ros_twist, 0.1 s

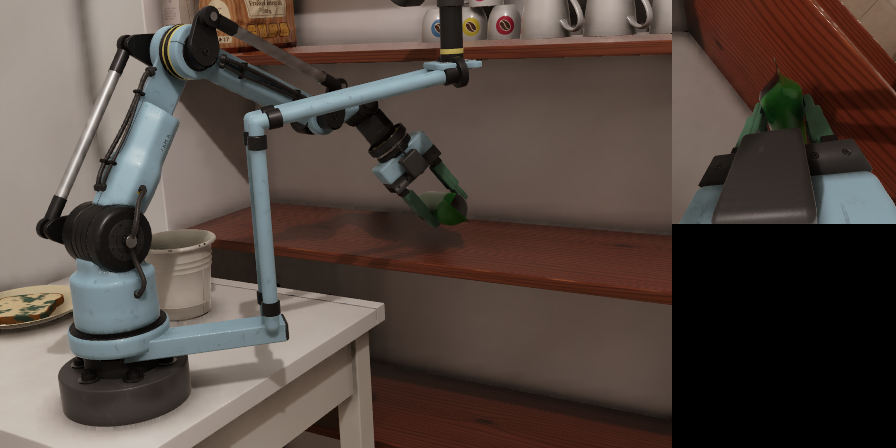R 249 -512 72, -9 -61 -79, -8 79 -60, 53. Camera -1015 -71 380, 95 -20 -24, -21 -97 -6

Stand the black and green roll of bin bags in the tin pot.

twist: {linear: {x: 0.029, y: 0.175, z: 0.075}, angular: {x: -0.34, y: 0.53, z: 0.42}}
gripper: {position: 0.043}
